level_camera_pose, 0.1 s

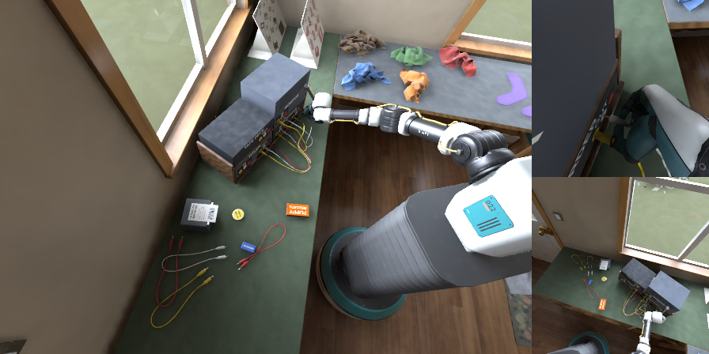R 220 1008 925, -58 81 -3, 53 41 74, 2, tips 19 34 106, 19 57 108, 7 45 64, -10 43 57, -22 42 52. Base. Camera 1054, 3 88 48, 100 -3 0
R555752481442581497553541574002t500500500i500500500m500500500r500500500l500500500 B500500500

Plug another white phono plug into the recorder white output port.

R555752481442581497553541574000t501503499i501496498l500500499
